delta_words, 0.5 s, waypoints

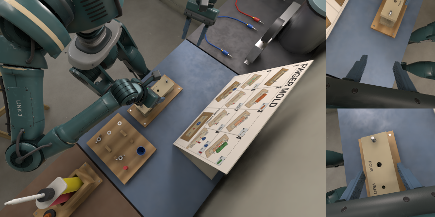R -45 599 281, 35 86 38, 74 0 -68, 70. L 103 522 480, -26 87 -42, -85 0 53, 56. Base. Camera 672, -2 94 34, 100 2 0

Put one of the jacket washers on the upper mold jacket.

R right 4 up 33 near 23 tipnear 1 cw 8 tipleft 1 L right 0 B500500500
